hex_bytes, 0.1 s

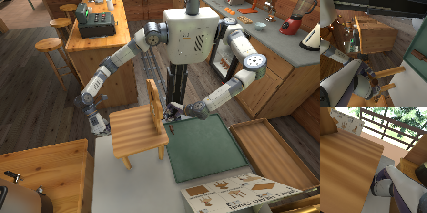R -281 733 445, 32 94 10, 30 -1 -95, 0, tips 34 65 102, 21 42 63, 5 40 64, -10 38 59, -22 37 55. L 34 705 532, -74 64 -19, 26 0 -97, 15, tips 15 -25 124, 15 -69 125, 7 -43 74, -10 -40 65, -22 -39 59. Base. Camera 916, 0 76 65, 100 1 0

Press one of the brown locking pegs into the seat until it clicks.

800800800800800800FFF800800800800800800800800800800800800800800800800800800800800800D6F800800800800800800800800800800800800800800800800800800
